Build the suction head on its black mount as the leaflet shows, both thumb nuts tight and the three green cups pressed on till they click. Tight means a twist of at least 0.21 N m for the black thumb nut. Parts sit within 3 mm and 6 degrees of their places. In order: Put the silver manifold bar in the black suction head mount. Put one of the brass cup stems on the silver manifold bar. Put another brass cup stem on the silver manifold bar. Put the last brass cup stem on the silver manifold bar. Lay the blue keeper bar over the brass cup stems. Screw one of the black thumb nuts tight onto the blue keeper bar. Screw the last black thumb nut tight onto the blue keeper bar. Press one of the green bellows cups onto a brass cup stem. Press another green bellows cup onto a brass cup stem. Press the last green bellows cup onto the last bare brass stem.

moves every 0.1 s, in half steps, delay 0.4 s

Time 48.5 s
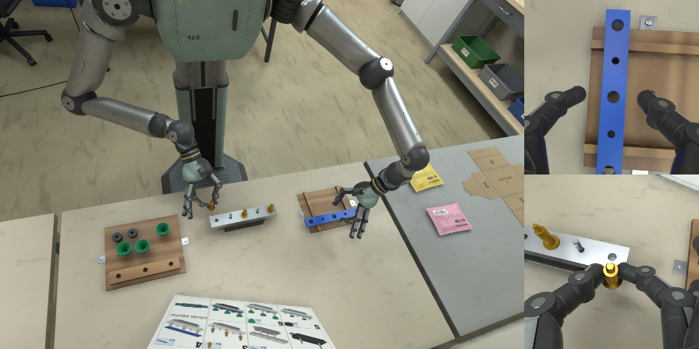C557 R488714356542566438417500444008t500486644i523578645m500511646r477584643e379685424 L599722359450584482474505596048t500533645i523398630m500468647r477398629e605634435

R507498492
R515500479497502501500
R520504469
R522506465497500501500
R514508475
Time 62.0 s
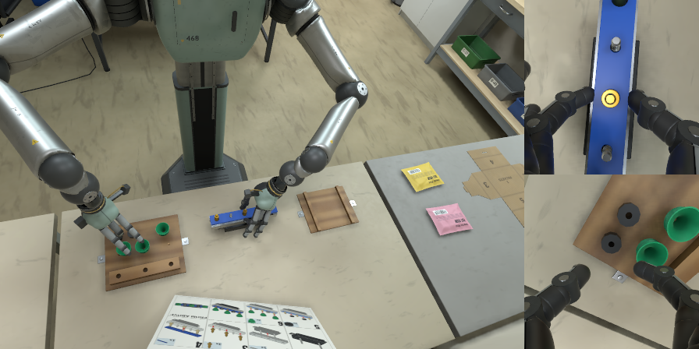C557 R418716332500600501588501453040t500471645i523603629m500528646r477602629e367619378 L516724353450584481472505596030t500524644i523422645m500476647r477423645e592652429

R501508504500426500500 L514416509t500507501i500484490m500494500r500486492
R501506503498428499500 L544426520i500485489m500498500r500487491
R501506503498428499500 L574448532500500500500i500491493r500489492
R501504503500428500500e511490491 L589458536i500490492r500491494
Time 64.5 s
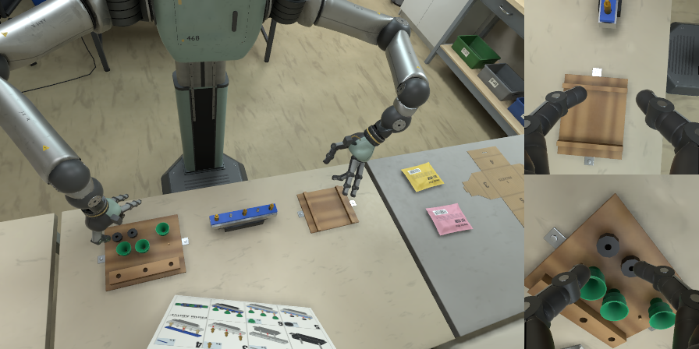C557 R418722332499600500534500594040t500471645i523603629m500528646r477602629e369617376 L580683377450584481472505596046t500532645i523397629m500469647r477398629e619620466

hold
R496512501
R494530500498498499500
R496550499 L499498502
R496560499t500501500m500499500
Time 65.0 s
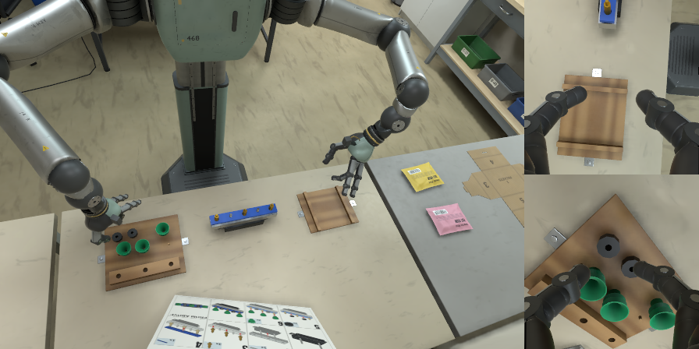C557 R417722332499600500534500594040t500471645i523603629m500528646r477602629e369617376 L580684377450584481472505596046t500532645i523397629m500469647r477398629e619620466

R497550501t500505500m500495500
R499528502500500500500t500508500m500492500e515510492
R499512502t500505500m500495500
Rt500505500m500495500
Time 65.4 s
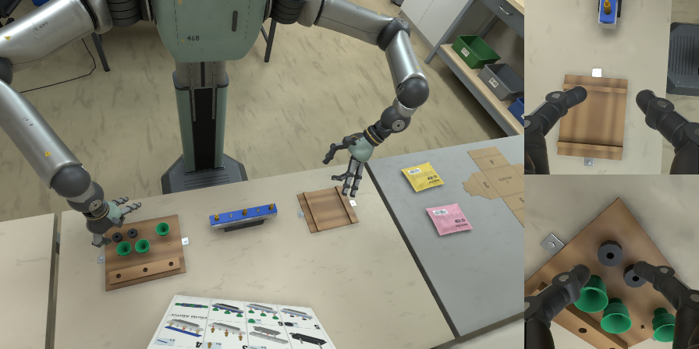C557 R417730331500600500533500594040t500471645i523603629m500528646r477602629e371622376 L580684377450584481472505596046t500532645i523397629m500469647r477398629e619620466

Rt500501500m500499500
Rt500504499i500498502m500492498r500498501
Rt500509497i500494505m500485495r500494505
Rt500512496m500481493r500494505
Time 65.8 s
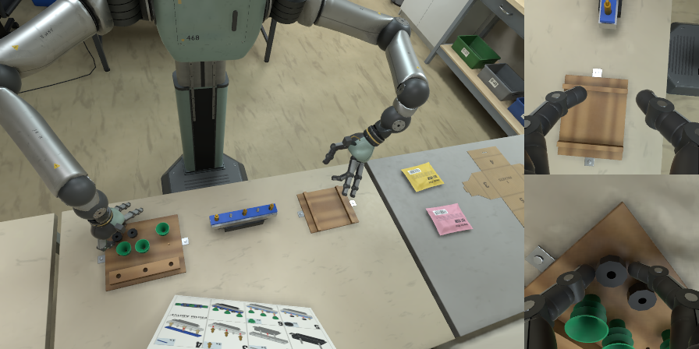C557 R417736331499600500533500594028t500476645i523603629m500522646r477602629e372623375 L580684377450584481472505596046t500532645i523397629m500469647r477398629e619620466

R499496502t500512496i500494505r500494505
R499486502t500513496i500494505m500482494r500494505
R499470502i500494505r500493505
R499444502i500493505m500482493r500493504
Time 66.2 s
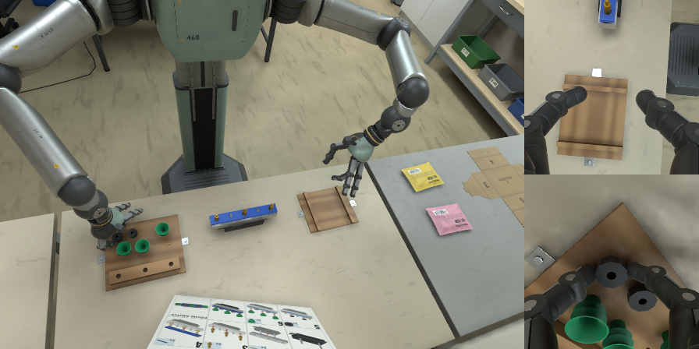C557 R417736331499600500533500594024t500477645i523600632m500519646r477599632e372623375 L580684377450584481472505596046t500532645i523397629m500469647r477398629e619620466

R505424506500498500500r500493504
R528422511500490500500r500493504
R557436518500478500500i500496502r500493504
R583456522501468503500i500496502r500493504e547476471
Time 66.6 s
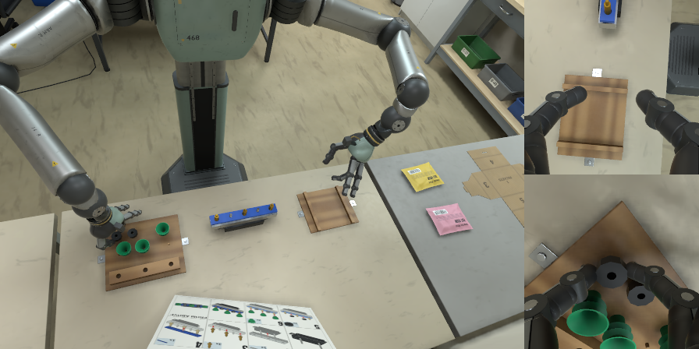C557 R417732331499600500533500594023t500478644i523593637m500519646r477592638e370620376 L580684377450584481472505596046t500532645i523397629m500469647r477398629e619620466

R595478524501466503500i500496503r500494503
R603486526500464500500i500495503
R602488528500462500500i500497502r500497501
R599488527500462500500i500501499
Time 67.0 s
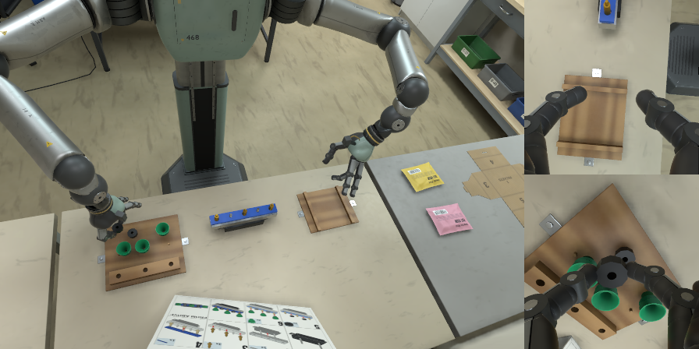C557 R425717334500600500522501597023t500479644i523587641m500519646r477583643e373614373 L580683377450584480472505596046t500532645i523397629m500469647r477398629e619620466

R599488527500462500500i500501499
R600488527503462499500e588490473 Le500500494
R602486528503462499500i500498501e595476477
R599486525500464500500e600470483
